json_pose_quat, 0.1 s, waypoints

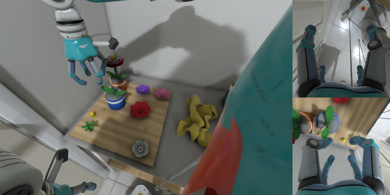R 461 -163 211, 2 0 -100, 0 100 0, 52, tips 0 -33 123, 32 0 123, 0 32 123, -33 0 123. L 248 84 73, -3 18 -98, 8 -98 -18, 126, tips 0 73 123, 73 0 123, 0 -73 123, -73 0 123. Base. Head -48 46. Camera 130 -59 427, 47 -51 -72, -74 -67 0
{"right": {"position": [0.461, -0.163, 0.211], "rotation": [0.008, 0.000, 1.000, 0.000], "gripper": 0.052, "thumb": [0.000, -0.033, 0.123], "index": [0.032, 0.000, 0.123], "middle": [0.000, 0.032, 0.123], "ring": [-0.033, 0.000, 0.123]}, "left": {"position": [0.248, 0.084, 0.073], "rotation": [0.092, -0.995, -0.040, 0.013], "gripper": 0.126, "thumb": [0.000, 0.073, 0.123], "index": [0.073, 0.000, 0.123], "middle": [0.000, -0.073, 0.123], "ring": [-0.073, 0.000, 0.123]}, "base": [0.000, 0.000, 0.000], "head": [-0.830, 0.807]}

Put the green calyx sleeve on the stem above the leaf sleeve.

{"right": {"position": [0.448, -0.099, 0.169], "rotation": [0.012, 0.000, 1.000, -0.001], "gripper": 0.051}, "left": {"position": [0.247, 0.084, 0.073], "rotation": [0.092, -0.995, -0.041, 0.013]}, "base": [0.000, 0.000, -0.001], "head": [-0.825, 0.807]}
